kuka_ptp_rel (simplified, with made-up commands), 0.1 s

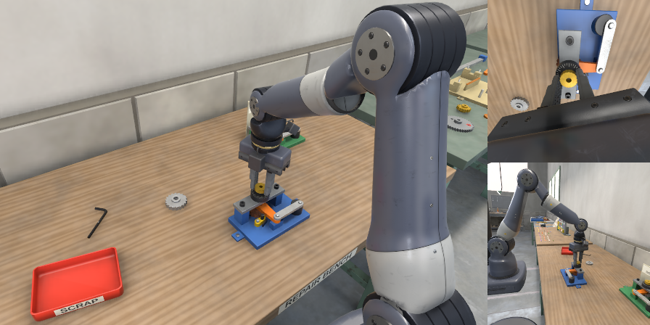R joints 10 31 90 0 59 -121, 487 -77 95, 0 0 -100, -94 -35 0, 28. Torso joints 484. Base. Camera 14 365 641, 63 -51 -59, -60 -80 5

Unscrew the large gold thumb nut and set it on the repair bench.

PTP_REL {A1 -0.01, A2 0.00, A3 -0.02, A4 -0.02, A5 0.02, A6 -11.95}
GRIP(0.0)
